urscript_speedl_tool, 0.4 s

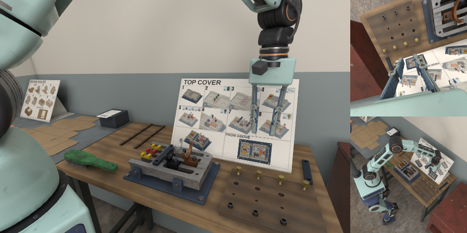R 236 211 457, -2 100 0, -87 -1 48, 33. Base. Camera 360, -2 34 94, 100 6 0

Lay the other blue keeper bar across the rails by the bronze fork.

speedl(in_tool([-0.056, -0.222, 0.103, 0.00, 0.01, 0.03]), a=5)
rq_move(195)
set_base([0.000, 0.000, 0.000])
